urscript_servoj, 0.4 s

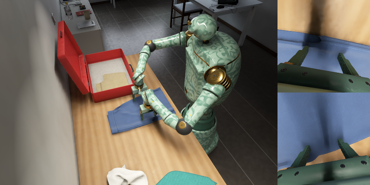R joints 88 14 -103 83 -125 87 -58, 498 -41 25, 0 0 -100, 97 23 0, 81. L joints 58 34 -65 104 98 -118 24, 454 151 29, 0 -2 -100, 97 23 -1, 86. Torso joints 290. Base. Camera 560 982 1080, -4 -72 -70, -99 10 -4
servoj([1.5331, 0.2516, -1.7939, 1.4401, -2.1754, 1.5159, -1.0133]) # right
rq_move(68) # right
servoj([1.0165, 0.5935, -1.1366, 1.8225, 1.7116, -2.0623, 0.4205]) # left
rq_move(56) # left
set_torso([0.290])
set_base([0.000, 0.000, 0.0000])

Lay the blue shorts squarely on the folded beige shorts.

servoj([1.5127, 0.2465, -1.8002, 1.4203, -2.1822, 1.4951, -1.0134]) # right
servoj([0.9946, 0.5856, -1.1350, 1.8001, 1.6759, -2.0378, 0.3907]) # left
rq_move(70) # left
set_base([0.000, 0.000, -0.0001])
